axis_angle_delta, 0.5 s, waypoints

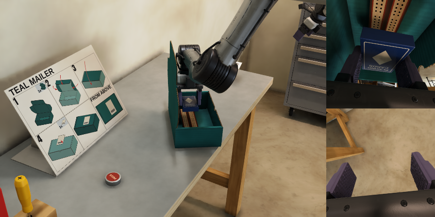R 102 -584 151, 47 -14 -87, -27 -96 1, 94. L 323 213 90, -20 28 -94, -83 -56 1, 57. Base. Camera -205 1327 778, 43 -75 -50, -86 -50 1

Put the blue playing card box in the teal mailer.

right position: 0.0 0.0 0.0
left position: 0.0 0.0 -4.8; rotation: -0.30 -0.95 -0.05 0.2; gripper: 4.7
base: 0.0 0.0 0.0
